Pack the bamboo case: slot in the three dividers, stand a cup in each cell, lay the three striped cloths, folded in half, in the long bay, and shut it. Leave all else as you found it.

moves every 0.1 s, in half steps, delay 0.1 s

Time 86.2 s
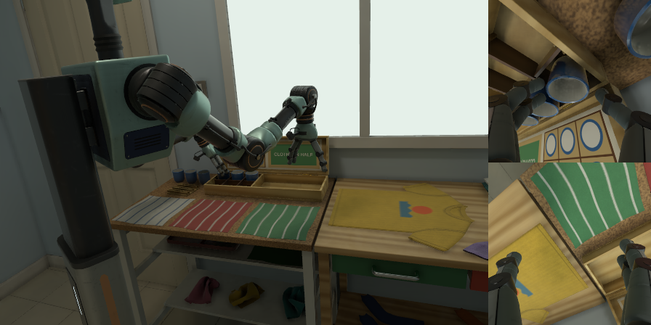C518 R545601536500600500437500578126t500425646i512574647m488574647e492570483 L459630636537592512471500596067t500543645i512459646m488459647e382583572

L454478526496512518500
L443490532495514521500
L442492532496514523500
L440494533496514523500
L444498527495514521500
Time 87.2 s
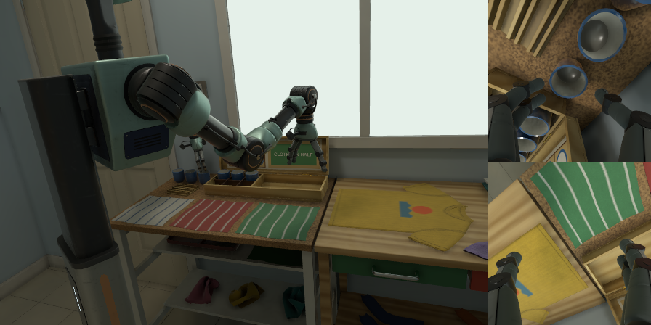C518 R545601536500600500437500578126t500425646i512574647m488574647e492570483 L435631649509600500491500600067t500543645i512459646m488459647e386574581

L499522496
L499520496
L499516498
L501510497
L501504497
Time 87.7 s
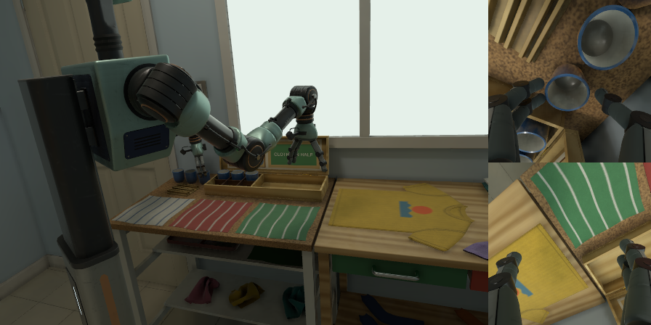C518 R545601536500600500437500578126t500425646i512574647m488574647e492570483 L435637649509600501491500600067t500543645i512459646m488459647e387574581

L499500498
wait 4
L499496496
hold
hold
L500496496t500496500i500504500m500504500
Lt500495500i500505500m500505500
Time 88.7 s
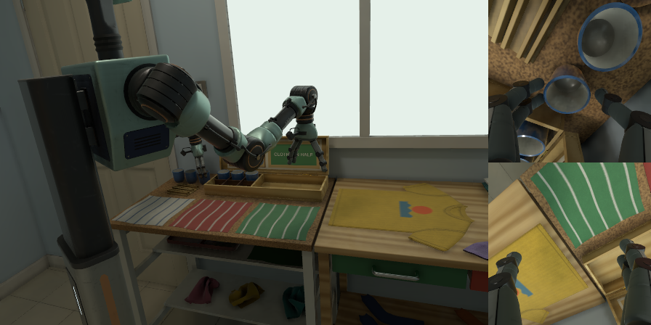C518 R545601536500600500437500578126t500425646i512574647m488574647e492570483 L435637649509600501491500600066t500542645i512459646m488460647e387574580

Lt500495500i500505500
Lt500495500i500505500m500505500
Lt500495500i500505500m500505500
Lt500495500i500505500m500505500
Lt500500501i500501500m500501500
Lt500495499i500504499m500504499
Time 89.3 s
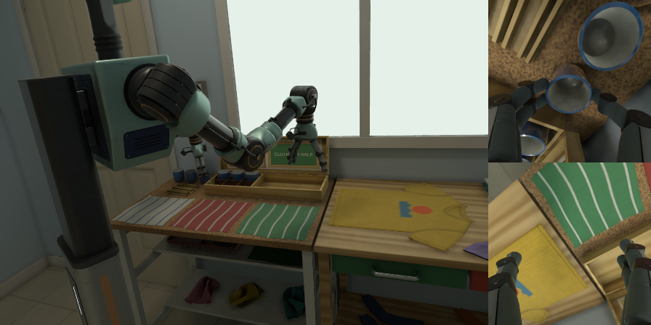C518 R545601536500600500437500578126t500425646i512574647m488574647e492570483 L435637649509600501491500600053t500536646i512466646m488466647e387574580

Lt500488498i500508499m500508499
Lt500483496i500512498m500512498
hold
Lt500484497i500513498m500513498
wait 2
L498484494
L495470491
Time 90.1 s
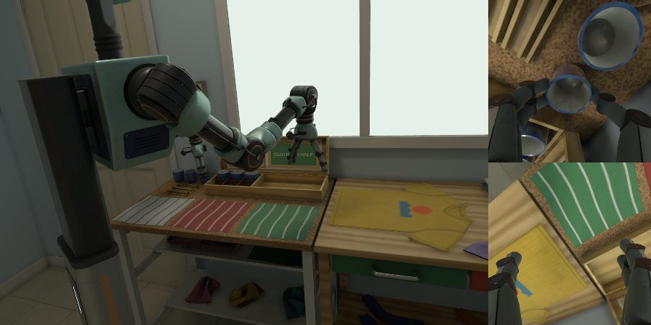C518 R545601536500600500437500578126t500425646i512574647m488574647e492570483 L435636649509600501491500600051t500535645i512467646m488467647e387575580

L489456483
L488448473
L487446460
L489452447500498500500
L498468437500494500500
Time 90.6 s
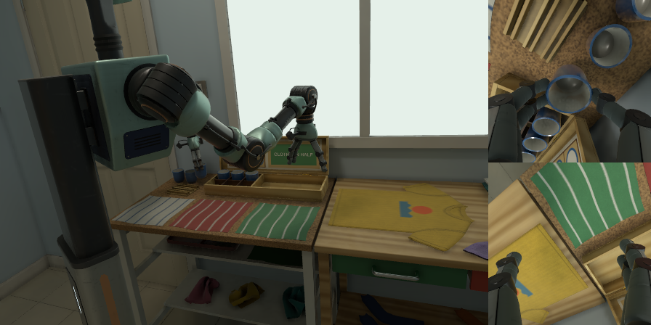C518 R545601536500600500437500578126t500425646i512574647m488574647e492570483 L432624640509600502490499600051t500535645i512467646m488467647e376576579

L509482431498492501500
L519490429497492499500
L528494432499492498500
L543496444500494500500
L555496458498494501500
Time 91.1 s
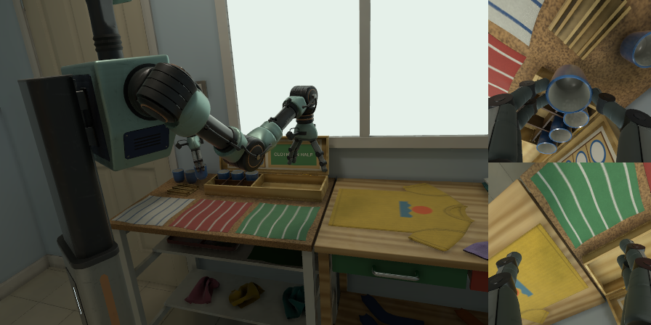C518 R545601536500600500437500578126t500425646i512574647m488574647e492570483 L439622623509600502483499599051t500535645i512467646m488467647e374582572

L565494468498494501500
L572494469500494500500
L570496470500496500500
L567496469500496500500
L567494469
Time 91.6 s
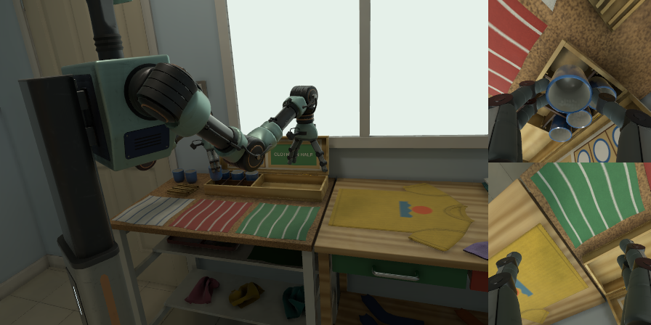C518 R545601536500600500437500578126t500425646i512574647m488574647e492570483 L457622615509600502478500598051t500535645i512467646m488467647e395587564

L570494470502498499500
L572494469
L570496470
L570496470
L566496471
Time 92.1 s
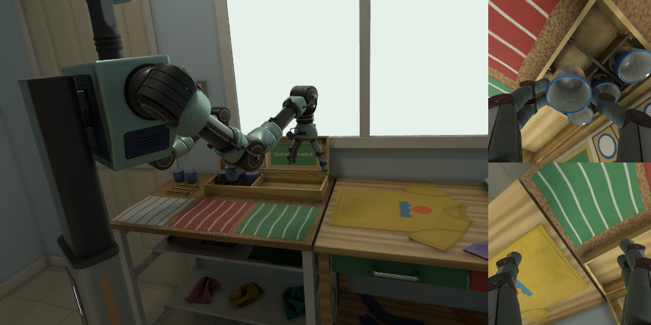C518 R545601536500600500437500578126t500425646i512574647m488574647e492570483 L477621608509600502477500597051t500535645i512467646m488467647e413585556

L557504475
L544512480
L526518488
L511520494
L503522497
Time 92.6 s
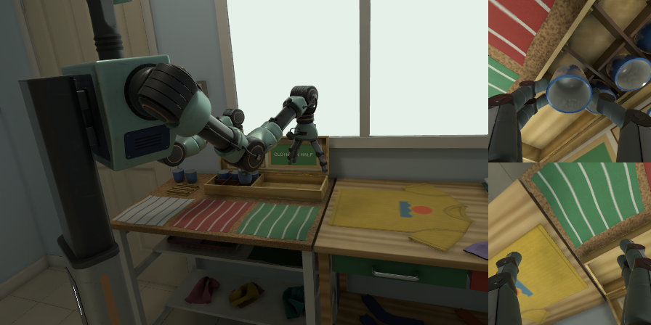C518 R545601536500600500437500578126t500425646i512574647m488574647e492570483 L488625604509600502477500597051t500535645i512467646m488467647e422583553

L497524499
L497522499
L497522499
L499520498
L499516498
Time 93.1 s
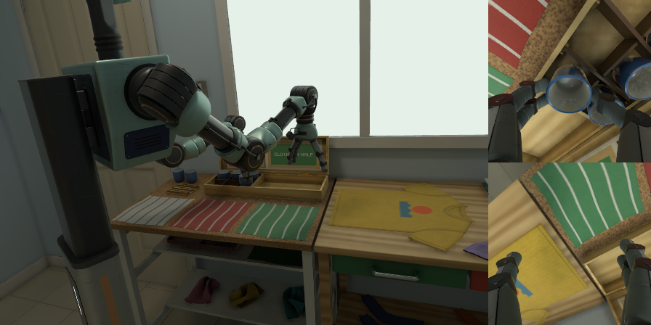C518 R545601536500600500437500578126t500425646i512574647m488574647e492570483 L488632604509600502477500597051t500535645i512467646m488467647e421583552

L497506497
L497500497
hold
hold
L499500498
L499502498
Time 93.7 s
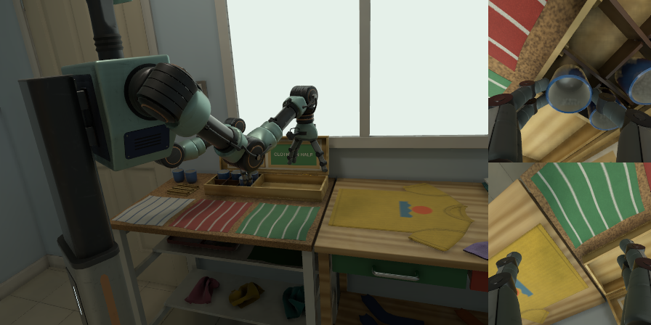C518 R545601536500600500437500578126t500425646i512574647m488574647e492570483 L487634604509600502477500597051t500535645i512467646m488467647e420584552

L499504498
L499504498
L499504498
L497504499
L497504497
